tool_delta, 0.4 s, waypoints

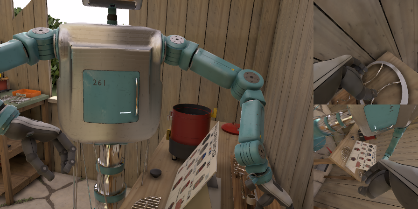R -200 302 488, 49 80 -34, 63 -6 77, 18, tips 15 30 124, 21 64 125, 4 64 125. L 372 520 626, -8 100 2, -98 -8 19, 58, tips 15 -11 124, 21 -83 125, 4 -83 125. Base. Camera 1401, 2 27 96, 100 -6 0

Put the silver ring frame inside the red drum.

R501499500500501499499t500501500i500500500m500500500 L500497518500500500499t500500500i500500500m500501500 B500500500
